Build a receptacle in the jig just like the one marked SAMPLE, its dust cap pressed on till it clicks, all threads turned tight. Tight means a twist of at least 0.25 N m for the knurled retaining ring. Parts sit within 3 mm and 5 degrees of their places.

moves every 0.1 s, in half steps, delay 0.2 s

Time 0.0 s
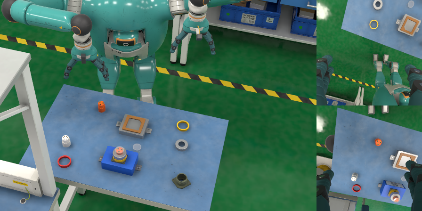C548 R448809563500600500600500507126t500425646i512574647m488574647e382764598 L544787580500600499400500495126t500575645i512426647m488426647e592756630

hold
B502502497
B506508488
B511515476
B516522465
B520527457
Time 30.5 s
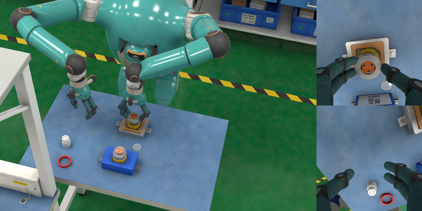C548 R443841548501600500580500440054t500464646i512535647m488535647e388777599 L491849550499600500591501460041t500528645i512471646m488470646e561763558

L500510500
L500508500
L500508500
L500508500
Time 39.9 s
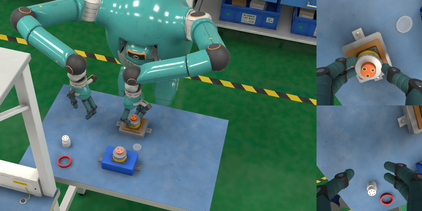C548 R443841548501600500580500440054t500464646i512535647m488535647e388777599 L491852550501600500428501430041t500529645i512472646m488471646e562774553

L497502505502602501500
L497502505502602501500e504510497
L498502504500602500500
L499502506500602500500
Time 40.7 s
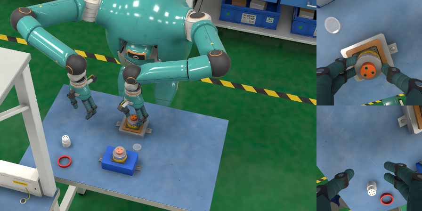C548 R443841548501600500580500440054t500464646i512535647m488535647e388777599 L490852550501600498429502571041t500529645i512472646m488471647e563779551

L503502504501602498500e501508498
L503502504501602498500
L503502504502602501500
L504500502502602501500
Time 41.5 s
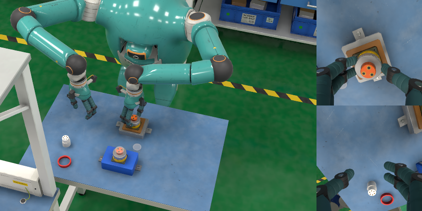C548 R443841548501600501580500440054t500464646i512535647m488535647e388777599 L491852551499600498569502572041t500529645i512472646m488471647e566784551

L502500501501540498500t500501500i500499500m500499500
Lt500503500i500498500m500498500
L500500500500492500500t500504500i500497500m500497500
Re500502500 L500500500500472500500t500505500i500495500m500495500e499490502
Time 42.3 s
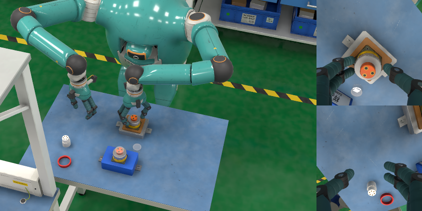C548 R443841548501600500580500440054t500464646i512535647m488535647e388777599 L491852551499600499584501555053t500535645i512465647m488465647e566784551

L497500501500390500500
L497502501500390500500e495488502
L498500499499392502500
L498500499498392499500
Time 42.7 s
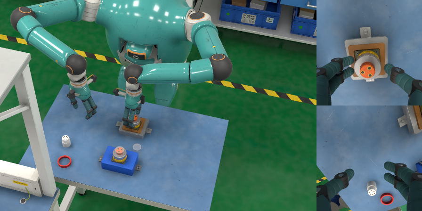C548 R443841548501600501580500440054t500464646i512535647m488535647e388777599 L491852551500600499517501599055t500536645i512465647m488464647e565782551

L498500499500390500500e492486503
L498500499500392500500
L498500499500392500500
L498500499500392500500e494486504
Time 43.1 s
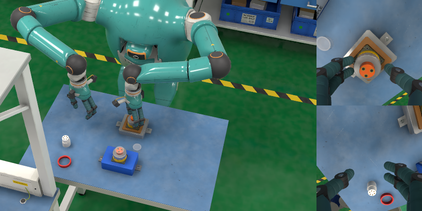C548 R443841548501600501580500440054t500464646i512535647m488535647e388777599 L490852551500600499439501579055t500536645i512465647m488464647e563779551

L499500497498392499500
L499498497498390499500
L499498497500390500500e498486504
L501500498500392500500
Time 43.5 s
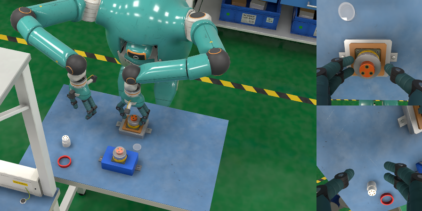C548 R443841548501600500580500440054t500464646i512535647m488535647e388777599 L490853551501600499400501509055t500536645i512465647m488464647e562776552

L501502498500392500500
L503502499500392500500e499482506
L504500497498392499500
L503498499498392499500
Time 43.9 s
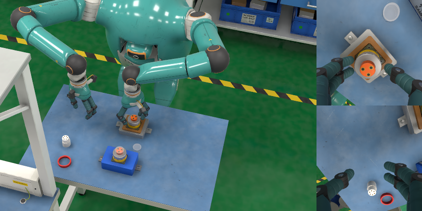C548 R443841548501600501580500440054t500464646i512535647m488535647e388777599 L490853550501600501427501432055t500536645i512465647m488464647e562773553

L503500499499392502500
L503500499499392502500e498480508
L502500501500392500500
L501500503500392500500
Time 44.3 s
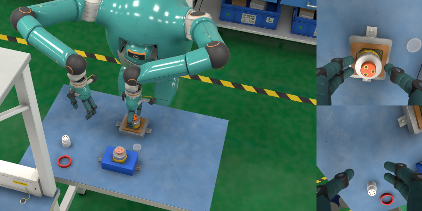C548 R443841548501600500580500440054t500464646i512535647m488535647e388777599 L491852550500600500490500401055t500536645i512465647m488464647e562771554

L502500501500390500500
L502500501500392500500e493478510
L501498503500404500500t500495500i500507500m500508500
L502498501500428500500i500510500m500510500
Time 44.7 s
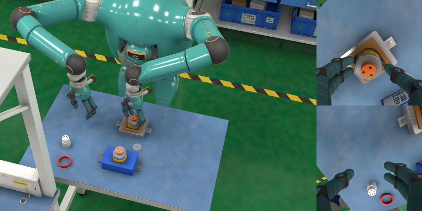C548 R443841548501600500580500440054t500464646i512535647m488535647e388777599 L491853550499600500567501425055t500536645i512465647m488464647e561767556

L500500500500456500500i500505500m500505500
L500500500500482500500t500496501i500505500m500501500
Lt500498500i500502500m500503499
Lt500490498i500509498m500511498
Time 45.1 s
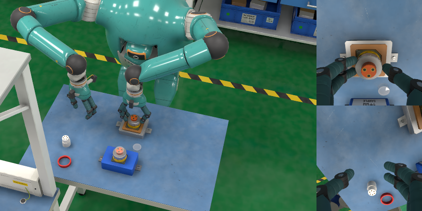C548 R443841548501600500580500440054t500464646i512535647m488535647e388777599 L491852551499600500596501473045t500532645i512471647m488470647e560763557

Lt500482495i500515496m500517496
L501502498500508500500t500475491i500521493m500522493
L501502498500524500500i500519494
L501500498500548500500t500475491i500520494m500522493
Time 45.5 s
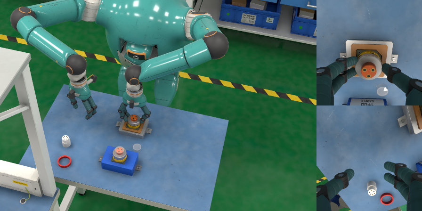C548 R443841548501600500580500440054t500464646i512535647m488535647e388777599 L491852550499600500596501473041t500530645i512472646m488471647e560763557

L499500497500578500500t500476492m500521494
L499502497500596500500e503516493
L499502497500600500500
L496502498500600500500
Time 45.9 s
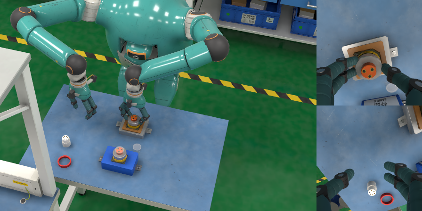C548 R443841548501600500580500440054t500464646i512535647m488535647e388777599 L491852550499600500580501441040t500529645i512473646m488471647e561766556

L496500498500602500500
L496502498500602500500e498512495
L496502500500602500500t500477492i500519495
L495502502500602500500
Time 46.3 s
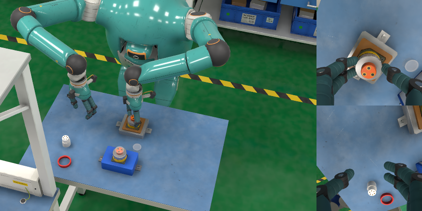C548 R443841548501600500580500440054t500464646i512535647m488535647e388777599 L491853550500600501507501400040t500529645i512473646m488471647e562770554

L495502502500602500500m500520494
L495502502500602500500
L496502505500602500500e497510496
L496502505502602501500
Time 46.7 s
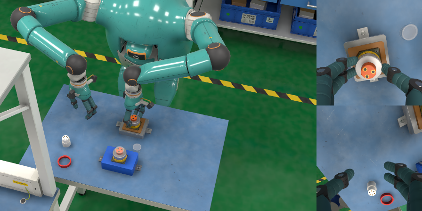C548 R443841548500600500580500440054t500464646i512535647m488535647e388777599 L491853550501600500443500418040t500529645i512473646m488471647e562773553

L496502505502602501500
L497502505500602500500
L497502507500602500500e497512496
L497502507500602500500e501506498
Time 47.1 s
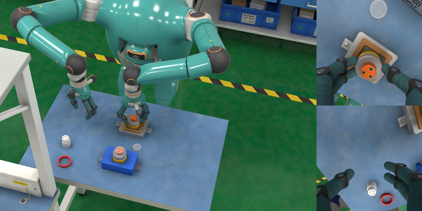C548 R443841548501600501580500440054t500464646i512535647m488535647e388777599 L490853550501600499400501491040t500529645i512472646m488471647e563777552

L499502506502602501500e501508498
L501502507503602499500
L501502507501602498500
L501502507500602500500
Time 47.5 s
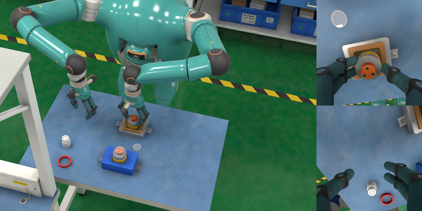C548 R443841548501600500580500440054t500464646i512535647m488535647e388777599 L490853550500600498417501556040t500529645i512472646m488471647e563778552

L502502505502602501500e507508499
L502502505503602499500
L503502504501602498500
L505502504500602500500
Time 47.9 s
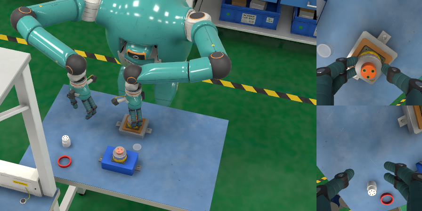C548 R443841548501600500580500440054t500464646i512535647m488535647e388777599 L490853551500600498489502599040t500529645i512472646m488471647e564781551

L505502503500602500500
L504502502501602498500e503508499
L502502501501602498500
L503502499501590498500t500487497i500511498m500512498
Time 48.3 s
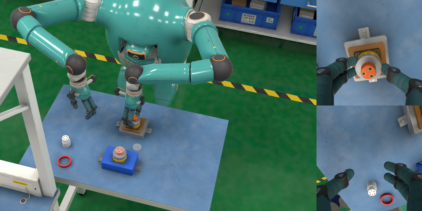C548 R443841548501600500580500440054t500464646i512535647m488535647e388777599 L491853551499600498554503584040t500529645i512472646m488471647e566784551

L503502499501566498500t500499500i500501500m500501500
L502502501501540498500t500501500i500499500m500499500e500498500
Lt500502500i500498500m500498500
L500502500500494500500t500503500i500497500m500497500
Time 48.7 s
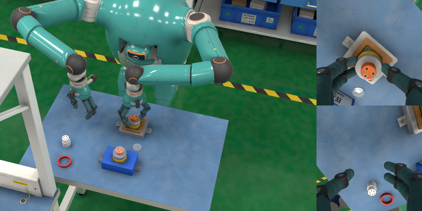C548 R443841548501600500580500440054t500464646i512535647m488535647e388777599 L491853551499600499594502534042t500530645i512472647m488470647e566786550

L500500500500472500500t500505500i500494500m500495500
L499498502500448500500t500505500i500494500
L499498502500422500500i500496500
L499500502500404500500m500499500e496486503
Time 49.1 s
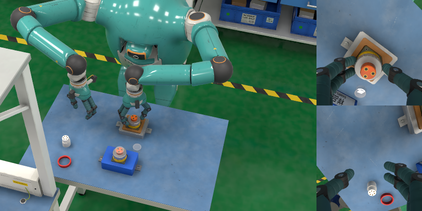C548 R443841548501600501580500440054t500464646i512535647m488535647e388777599 L491853551499600499591501541051t500534645i512467647m488466647e566785550

L499500502499398502500
L497498501499396502500
L498500499500396500500
L498500499500396500500e490488502
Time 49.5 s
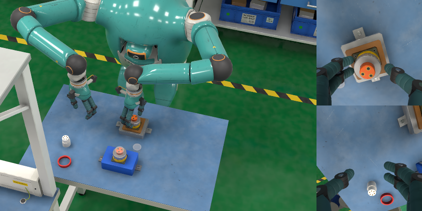C548 R443841548501600501580500440054t500464646i512535647m488535647e388777599 L491853551499600499550502587055t500536645i512464647m488464647e566783551

L497500501500396500500
L497500501500396500500e492486503
L498500499500396500500
L499498497498396499500
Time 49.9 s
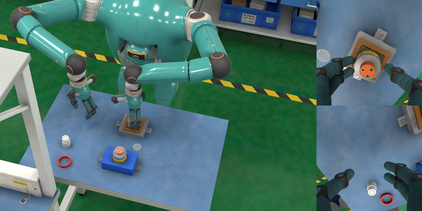C548 R443841548501600500580500440054t500464646i512535647m488535647e388777599 L491853551500600499473501596055t500537645i512464647m488464647e564781551

L499500497498396499500e492486503
L499502497500396500500
L498500499499396502500
L501500498500398500500e494488504
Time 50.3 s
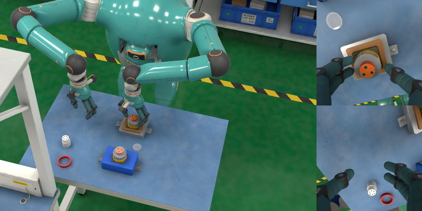C548 R443841548501600500580500440054t500464646i512535647m488535647e388777599 L490853551501600499412502548055t500537645i512464647m488464647e563778552

L499498497500396500500
L499500497500408500500t500493501i500508500m500508500
L500500500500432500500t500488501i500512500m500512500
L501500498500458500500t500492500i500508500m500508500
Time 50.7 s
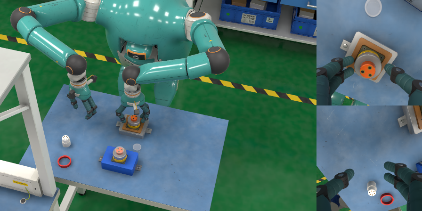C548 R443841548501600501580500440054t500464646i512535647m488535647e388777599 L490853550501600500404501471055t500537645i512464647m488464647e562776552

L500500500500482500500t500496499i500503499m500503499
L500500500t500487495i500510496m500510496
Lt500477491i500518494m500518494
Lt500476490i500519494m500519494
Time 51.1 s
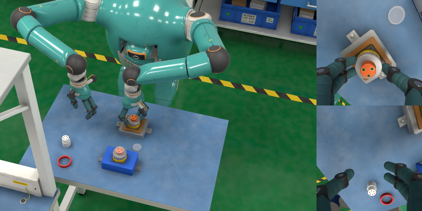C548 R443841548501600500580500440054t500464646i512535647m488535647e388777599 L490853550501600501420501440043t500530646i512470647m488470647e562775552

Lt500474490i500522494m500521494
hold
L500500500500508500500e499494502
L500500500500524500500
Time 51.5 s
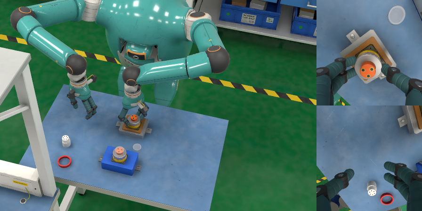C548 R443841548501600500580500440054t500464646i512535647m488535647e388777599 L490853550501600501420501440040t500528645i512471646m488472646e562775552

L499498502500546500500
L499500502500574500500
L499500502500592500500
L499500502500596500500e501506498
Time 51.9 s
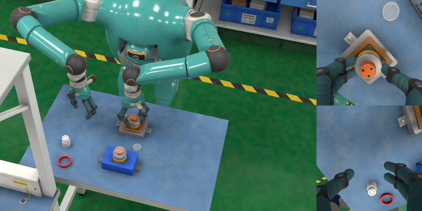C548 R443841548501600500580500440054t500464646i512535647m488535647e388777599 L490853550501600500410501456040t500528645i512471646m488472646e562775552

L499500502500596500500
L499500502500596500500
L499500502502598501500
L499500502502598501500e507506499
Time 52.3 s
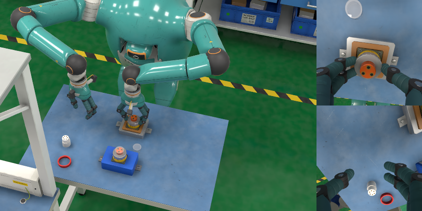C548 R443841548501600500580500440054t500464646i512535647m488535647e388777599 L490853551502600499406502534040t500528645i512470646m488471646e563778551

L499500502499588502500
L499500502500568500500
L499500502502552501500
L499500502502542501500
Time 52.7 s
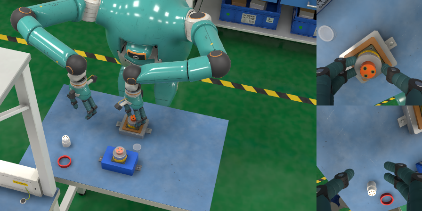C548 R443841548501600500580500440054t500464646i512535647m488535647e388777599 L491853551500600498449502586040t500528645i512470646m488471646e564780551

L499500502500538500500
L499500502500536500500
L499500502502536501500
L499500502502536501500
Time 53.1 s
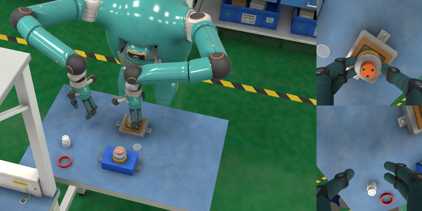C548 R443841548501600500580500440054t500464646i512535647m488535647e388777599 L491853551500600498476502597040t500528645i512471646m488472646e564781551

L499500502500536500500e500500500
L499500502500536500500
L499500502502536501500
L501502503502536501500
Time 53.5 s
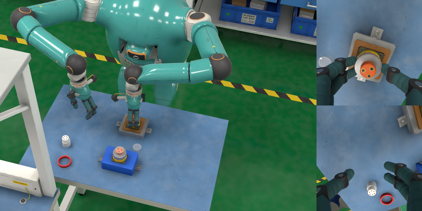C548 R443841548501600500580500440054t500464646i512535647m488535647e388777599 L491853551500600498507502600040t500528645i512470646m488472646e565782551

L499502502500538500500
L498500504501538498500
L498500504503532499500
L498500504502522501500e502498501
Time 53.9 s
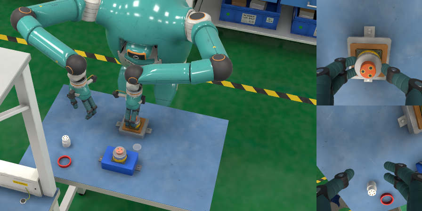C548 R443841548501600501580500440054t500464646i512535647m488535647e388777599 L491853551499600498531503595040t500528645i512470646m488472646e566783551

L500500500500492500500
hold
hold
hold
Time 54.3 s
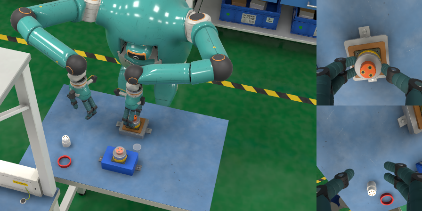C548 R443841548501600500580500440054t500464646i512535647m488535647e388777599 L491853551500600498539502592040t500528645i512471646m488472646e565783551

hold
hold
L500500500500514500500
L500500500500524500500
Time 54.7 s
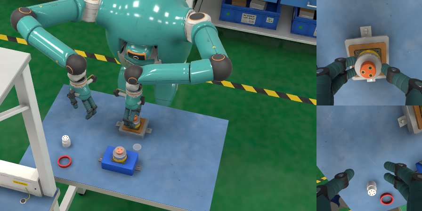C548 R443841548501600500580500440054t500464646i512535647m488535647e388777599 L491853551500600498539502592040t500528645i512471646m488472646e565783551

L499500502500516500500
hold
hold
L499498502t500487497i500512498m500511498
